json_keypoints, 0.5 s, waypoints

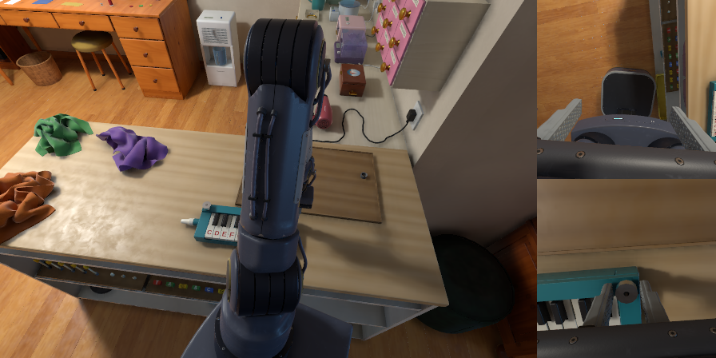R 92 -478 843, 0 0 -100, -97 -25 0, 33. L 375 43 1174, 0 0 -100, 0 -100 0, 110. Base. Head -68 52. Camera -1 -72 1536, 23 -57 -79, -93 -37 0
{"right": {"points": [91.3, -477.8, 962.8, 117.6, -471.0, 842.9, 66.0, -484.5, 842.7]}, "left": {"points": [374.9, 42.8, 1294.4, 374.7, -22.0, 1174.4, 374.7, 108.0, 1174.5]}, "base": [0.0, 0.0, 0.000], "head": [-1.190, 0.903]}

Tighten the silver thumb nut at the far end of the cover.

{"right": {"points": [91.8, -477.4, 963.1, 96.1, -450.5, 843.2, 87.4, -503.2, 842.9]}, "left": {"points": [375.0, 42.8, 1294.4, 374.8, -22.0, 1174.3, 374.8, 108.0, 1174.5]}}
